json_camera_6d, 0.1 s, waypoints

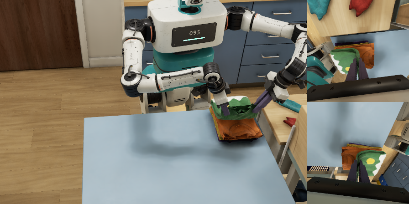R 305 39 1595, 35 57 74, -13 -75 65, 8. L 432 29 1610, -42 63 65, 12 75 -64, 8. Base. Camera 2037, 2 -75 -66
{"right": {"position": [0.305, 0.039, 1.595], "rotation": [-0.928, 0.321, 0.190, -0.128, -0.753, 0.646], "gripper": 0.008}, "left": {"position": [0.432, 0.029, 1.610], "rotation": [0.898, 0.190, 0.396, 0.124, 0.755, -0.644], "gripper": 0.008}, "base": [0.000, 0.000, 0.000]}

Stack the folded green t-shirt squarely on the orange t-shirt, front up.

{"right": {"position": [0.305, 0.045, 1.596], "rotation": [-0.926, 0.329, 0.184, -0.136, -0.747, 0.651], "gripper": 0.008}, "left": {"position": [0.432, 0.036, 1.610], "rotation": [0.898, 0.182, 0.401, 0.136, 0.752, -0.645], "gripper": 0.005}, "base": [-0.001, 0.000, 0.000]}
